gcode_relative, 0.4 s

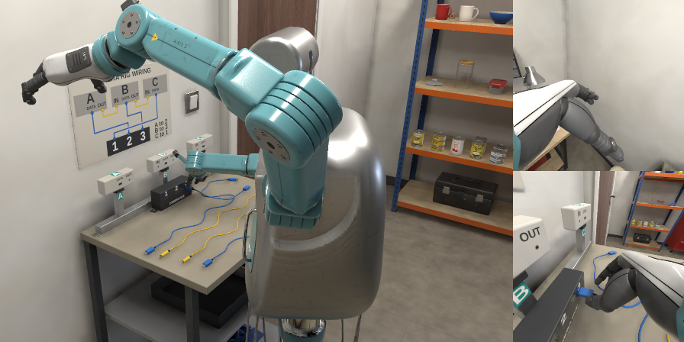R 425 -656 73, 49 -31 -82, -56 -83 -2, 15, tips 15 26 124, 15 68 125, 6 44 70. L 450 221 649, 41 -65 -64, -85 -52 -1, 96, tips 15 12 123, 21 -106 124, 4 -106 125. Base. Camera 56 1023 860, 7 -92 -39, -100 -8 2

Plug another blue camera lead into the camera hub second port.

T1 G91 G1 X-35.5 Y37.6 Z25.7 A-0.2 B-0.1 C15.9 S15.7
T1 M100 (thumb) -0.4 -1.0 -0.3
T1 M100 (index) 0.2 1.4 0.2
T1 M100 (middle) 0.1 -0.7 2.9
